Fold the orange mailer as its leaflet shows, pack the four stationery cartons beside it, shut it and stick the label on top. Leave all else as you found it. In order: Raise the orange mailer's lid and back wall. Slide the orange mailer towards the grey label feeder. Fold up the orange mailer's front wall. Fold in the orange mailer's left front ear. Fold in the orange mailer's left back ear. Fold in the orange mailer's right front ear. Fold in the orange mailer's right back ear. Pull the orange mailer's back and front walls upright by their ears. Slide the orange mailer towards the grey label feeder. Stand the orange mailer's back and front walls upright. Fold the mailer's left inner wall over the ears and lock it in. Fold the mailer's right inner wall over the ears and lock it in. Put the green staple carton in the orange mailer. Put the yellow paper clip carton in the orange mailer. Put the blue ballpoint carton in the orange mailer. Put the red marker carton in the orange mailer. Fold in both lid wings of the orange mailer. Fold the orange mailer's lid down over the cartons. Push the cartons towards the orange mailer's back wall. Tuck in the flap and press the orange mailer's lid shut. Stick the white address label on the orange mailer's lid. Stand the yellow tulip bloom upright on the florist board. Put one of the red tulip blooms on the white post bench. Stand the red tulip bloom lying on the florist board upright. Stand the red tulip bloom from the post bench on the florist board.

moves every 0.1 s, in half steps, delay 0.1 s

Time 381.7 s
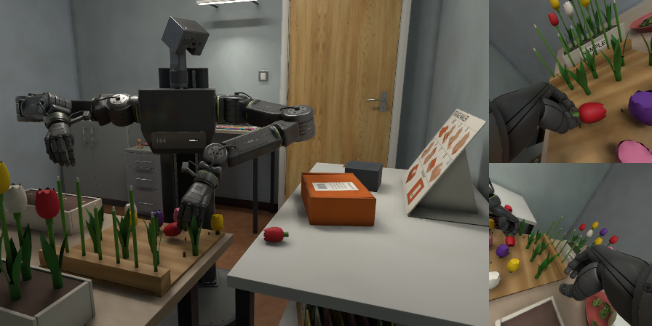C513 R382551486525595482532474409018t513524604i518554605m503555606r490555602l477557592e310522569 L460588464473596491518514597004t513470605i518452606m504456604r490459602l476457592e541529525

L501506503t501496499
L502508501
L502508501t501492498i500507498m500501500
Lt502490497
L501504503
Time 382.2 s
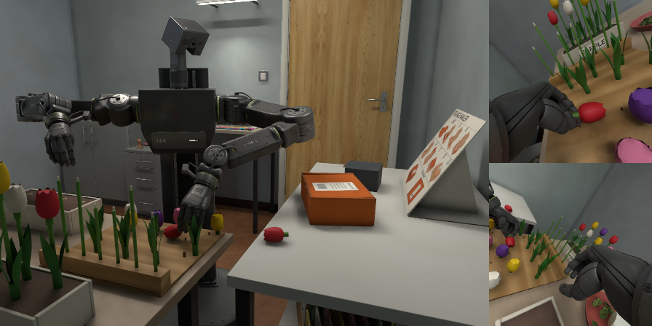C513 R382551486525595482532474409018t513524604i518554605m503555606r490555602l477557592e310522569 L460589464473596491518514597004t513471604i517452605m504456604r490459602l477457592e541530525

Lt502493498
Lt502495499i499506498
Lt502496499m500499500
Lt501497499i499505498
Li500504499
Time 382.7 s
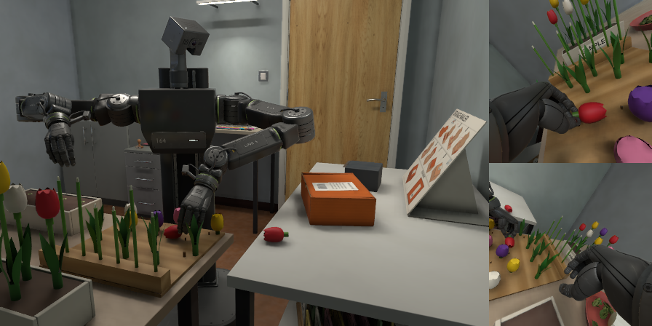C513 R382551486525595482532474409018t513524604i518554605m503555606r490555602l477557592e310522569 L460590464473596491518515597004t513470605i518451606m504456604r490459602l476457592e541530525

Lt501497500m500499501
L502502501t501495499i500505499
L502504501t501494498
L502506501t501495499
L502506501t501497499i500504499
